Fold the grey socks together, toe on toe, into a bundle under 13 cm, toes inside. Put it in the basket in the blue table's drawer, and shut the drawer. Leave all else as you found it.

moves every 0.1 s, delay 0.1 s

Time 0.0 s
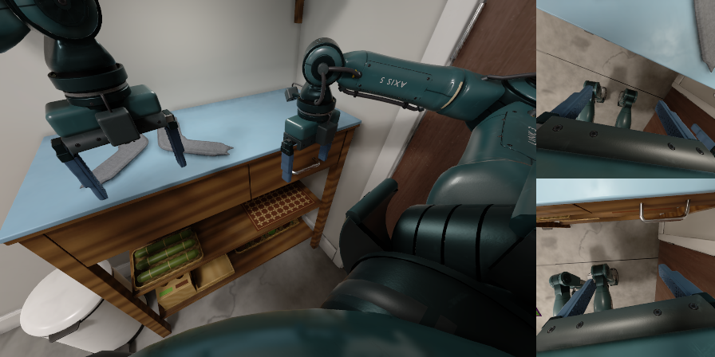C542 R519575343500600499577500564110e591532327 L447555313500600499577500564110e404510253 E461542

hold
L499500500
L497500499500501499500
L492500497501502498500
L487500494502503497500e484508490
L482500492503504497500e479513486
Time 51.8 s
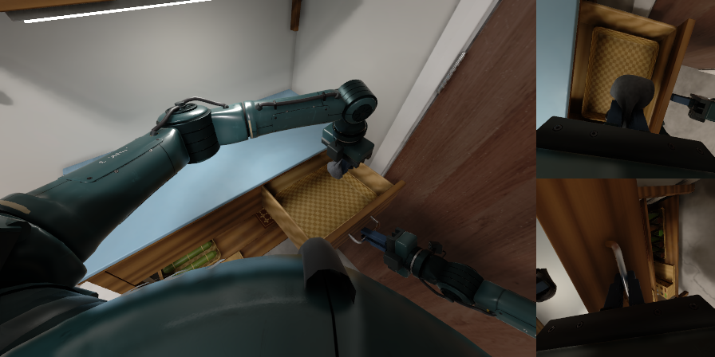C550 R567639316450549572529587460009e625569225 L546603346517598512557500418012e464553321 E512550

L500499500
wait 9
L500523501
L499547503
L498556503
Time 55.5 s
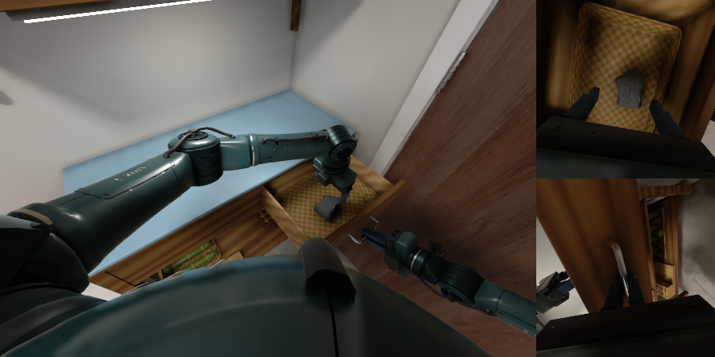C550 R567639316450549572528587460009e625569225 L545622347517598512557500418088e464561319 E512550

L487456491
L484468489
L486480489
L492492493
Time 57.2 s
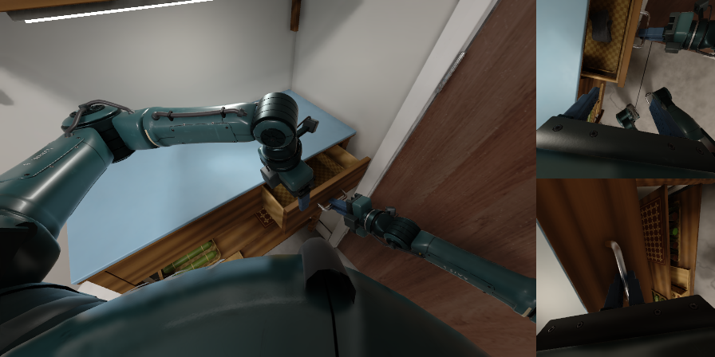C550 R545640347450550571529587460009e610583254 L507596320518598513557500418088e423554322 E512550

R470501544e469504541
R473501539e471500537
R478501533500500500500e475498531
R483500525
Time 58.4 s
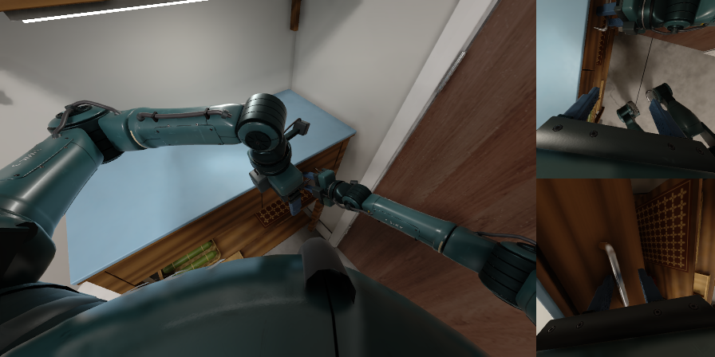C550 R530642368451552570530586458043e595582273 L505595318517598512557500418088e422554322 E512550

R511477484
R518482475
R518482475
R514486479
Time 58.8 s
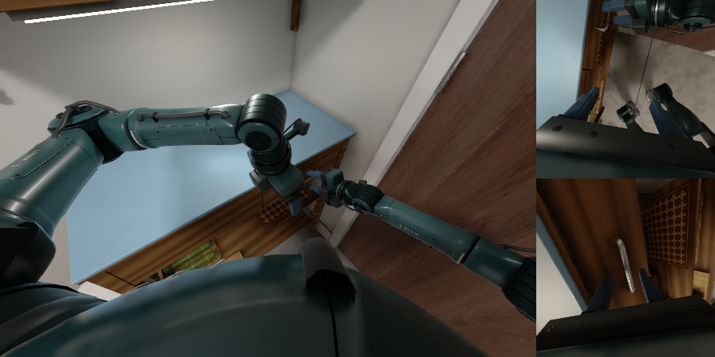C550 R536634361450550571529587459045e605582262 L505595318517598512557500418088e422554322 E512550

R510491486
R505495493
hold
hold
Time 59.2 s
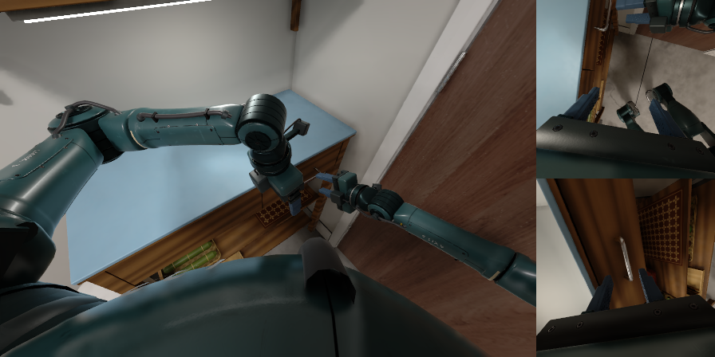C550 R539630355450550571529587460045e608581259 L505595318517598512557500418088e422554322 E512550

hold
hold
hold
hold
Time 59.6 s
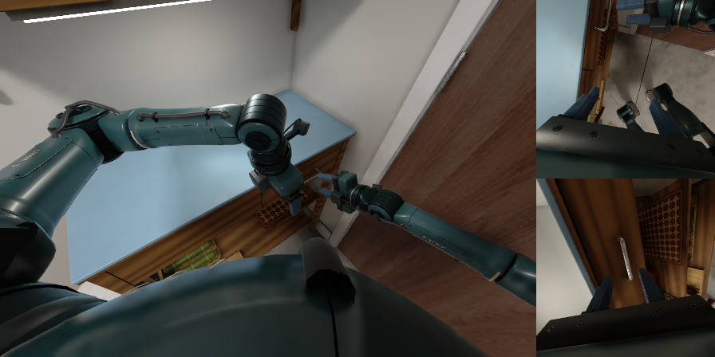C550 R539630355450550571529587460045e608581259 L505595318517598512557500418088e422554322 E512550

hold
hold
hold
hold
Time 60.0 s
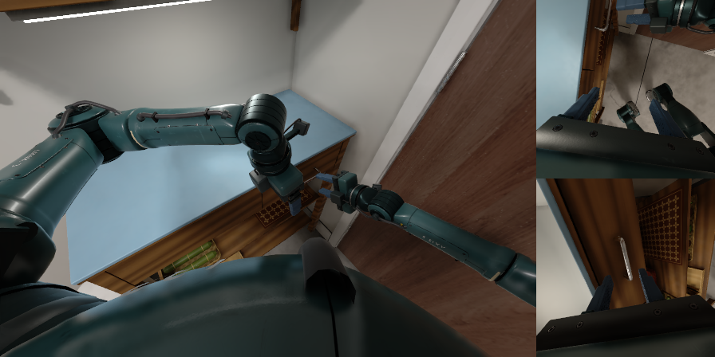C550 R539630355450550571529587460045e608581259 L505595318517598512557500418088e422554322 E512550

done
